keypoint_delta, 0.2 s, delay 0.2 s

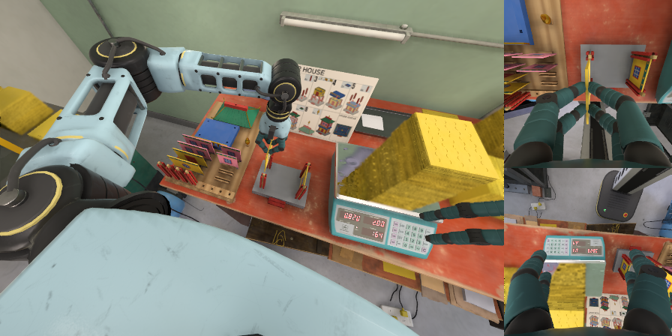R 360 286 39, 0 100 0, -98 0 22, 112, tips 19 -66 131, 19 66 131, -19 66 131, -19 -66 131. L 59 435 333, -4 100 2, 95 4 -32, 0, tips 19 5 131, 19 -8 131, -19 -8 131, -19 6 130. Base. Head 25 60. Camera 1481, 0 87 50, 100 0 0

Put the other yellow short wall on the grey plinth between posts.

R500500500t500500500i500500500m500500500r500500500 L501511500499499499499499500t500480489i500531479m500530480r500473482 B500500500
